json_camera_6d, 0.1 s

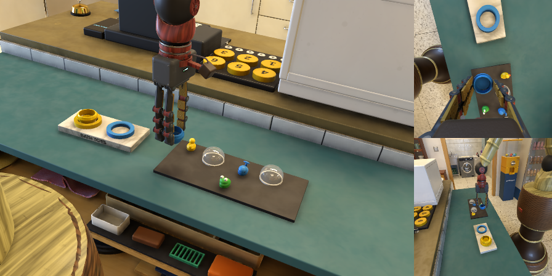R -77 -22 863, -7 83 55, 51 -44 74, 52. Camera 568, 8 -83 -55
{"arm": {"position": [-0.077, -0.022, 0.863], "rotation": [-0.857, -0.333, 0.393, 0.510, -0.441, 0.738], "gripper": 0.052}}

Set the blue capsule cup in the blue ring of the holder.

{"arm": {"position": [-0.117, -0.049, 0.888], "rotation": [-0.858, -0.335, 0.390, 0.508, -0.438, 0.741], "gripper": 0.049}}
